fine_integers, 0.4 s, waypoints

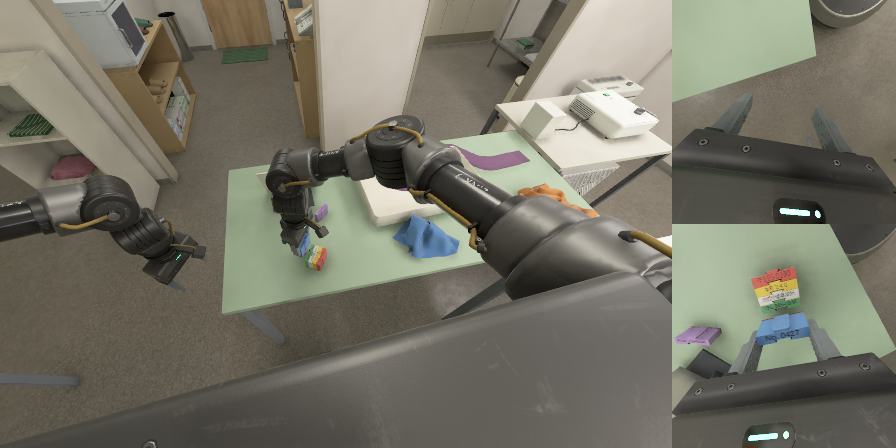R 510 -6 880, 0 0 -100, -84 54 0, 61. L 468 295 920, 0 0 -100, -84 54 0, 84. Base. Head -14 56. Camera 119 -17 1544, 54 -14 -83, -24 -97 0
51015,-559,87979,-15035,27576,18,6105,46797,29527,91952,15113,-27511,17,8401,0,0,0,-2459,9791

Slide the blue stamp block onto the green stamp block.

50896,-696,86333,-15043,27578,19,5122,46796,29502,91957,15114,-27512,8,8402,2,-2,-3,-2433,9782
